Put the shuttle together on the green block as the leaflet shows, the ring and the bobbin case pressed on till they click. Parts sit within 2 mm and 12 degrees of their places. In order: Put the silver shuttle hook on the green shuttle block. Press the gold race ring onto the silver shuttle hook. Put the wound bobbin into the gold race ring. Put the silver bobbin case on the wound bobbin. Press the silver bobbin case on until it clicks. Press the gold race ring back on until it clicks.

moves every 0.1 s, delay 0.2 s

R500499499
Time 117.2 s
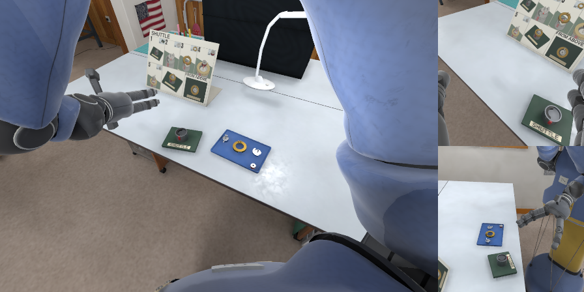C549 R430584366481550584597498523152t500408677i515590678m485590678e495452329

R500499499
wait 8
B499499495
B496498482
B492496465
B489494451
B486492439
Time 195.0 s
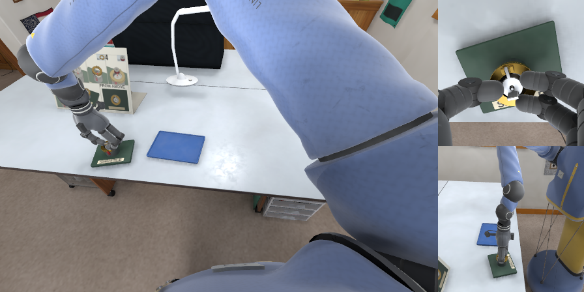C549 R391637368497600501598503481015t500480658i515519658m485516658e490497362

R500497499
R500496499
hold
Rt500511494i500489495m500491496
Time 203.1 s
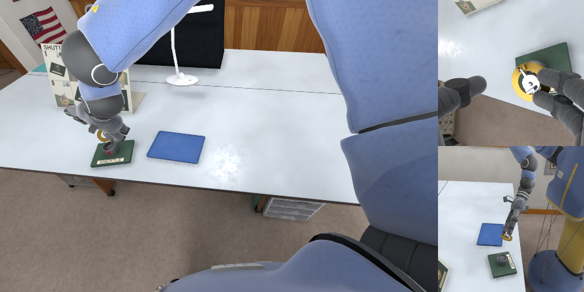C549 R402605360442571541577564497060t500458668i515541671m485539669e530480368

R498500500499500499500t500505494i500492489m500501500
R496503502497501497500t500511490i500488488m500501500
R493506504495502495500t500510492i500489491
R491509505492503492500t500506496i500491497
R491510506491504490500i500495500
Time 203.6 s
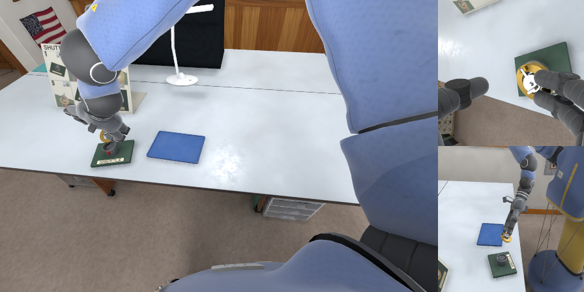C549 R401606361445574539578562494048t500466661i515532661m485541670e528481368

R491509505490505489500t500502500i500495500
R492508504490505489500t500502500i500495500e480503496
R492507505490505489500t500503500
R492507505490505488500t500506500
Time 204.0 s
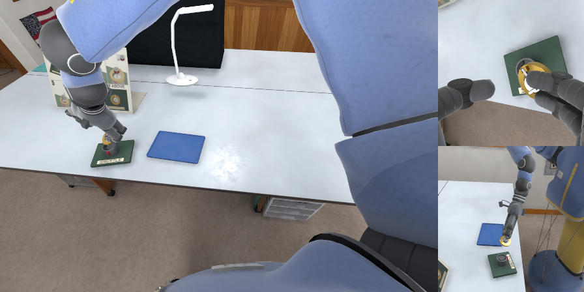C550 R398611363458585531585549481041t500470658i515525660m485542670e522483367

R492508505490505488500t500504500m500497500
R492509504491505488500t500507498i500496498m500491499
R493509504492506488500t500511495i500492496m500485497
R493510504492506488500t500514492i500489494m500483495
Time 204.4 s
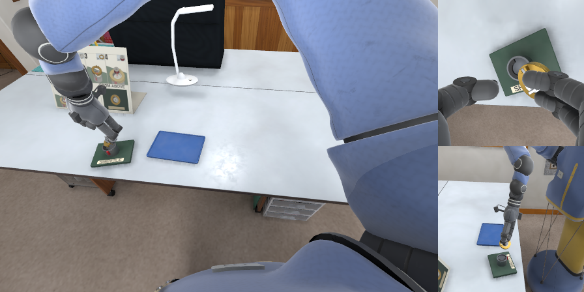C550 R396615366475595520590530469033t500476658i515522660m485541670e511486366

R493511504492505488500t500507496i500494497m500490497
R493513504492505489500t500502500i500497500m500497496
R494516503493505490500t500500502i500499501m500499495
R496517502496504492500t500507500i500492500m500494490
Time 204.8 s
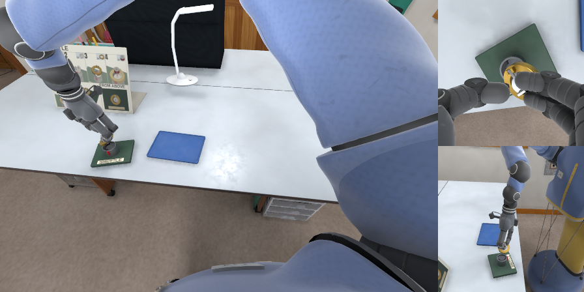C550 R394621368493599509591510459009t500488652i515512655m485526666e498491363

R498516501t500489505i500509504m500495495
R499512500t500488505m500496497
R500509499m500498500
R501505499
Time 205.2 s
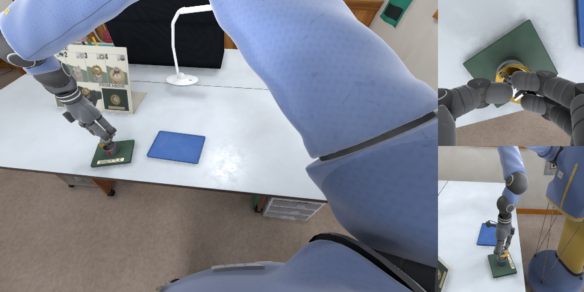C550 R393628369503600503589499455010t500485656i515513658m485522659e491497361

Ri500503501
Ri500503501
R500498499
hold
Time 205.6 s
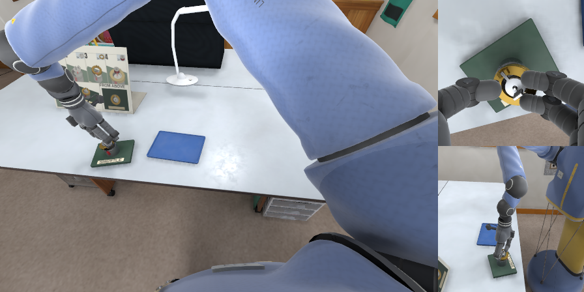C550 R392631368503600504589499455022t500477658i515521660m485521660e491498362

hold
Rm500498500
hold
R501498500
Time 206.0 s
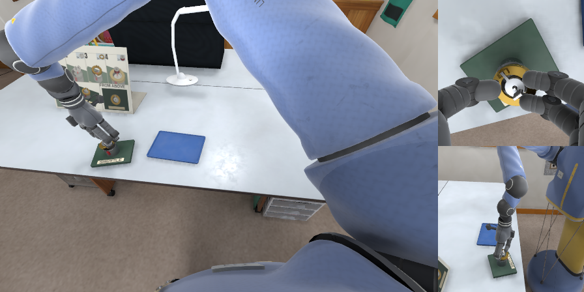C550 R392630368503600504589499455022t500477659i515522660m485521660e491498362

Ri500499500m500499499
hold
hold
Rm500500499
